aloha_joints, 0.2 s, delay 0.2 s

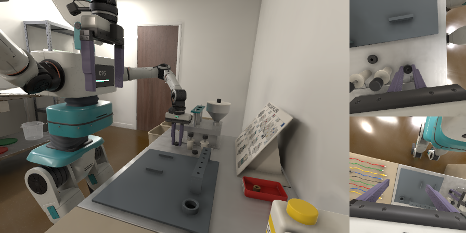R joints 144 55 -105 112 129 -107 58, 331 -252 347, 0 0 -100, 0 100 0, 128. L joints 100 37 -118 100 -85 68 -35, 463 182 22, 0 0 -100, -100 8 0, 28. Torso joints 352. Base. Camera 637 -724 394, -20 95 -24, 97 22 6
[1.749, 0.642, -2.052, 1.739, -1.487, 1.182, -0.608, 0.22, 2.509, 0.965, -1.831, 1.949, 2.257, -1.859, 1.016, 1.00, 0.352, 0.000, 0.000, 0.000]

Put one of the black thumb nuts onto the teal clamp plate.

[1.889, 0.667, -2.019, 1.760, -1.360, 1.289, -0.386, 0.00, 2.508, 0.966, -1.831, 1.949, 2.256, -1.859, 1.016, 1.00, 0.352, 0.000, 0.000, 0.000]
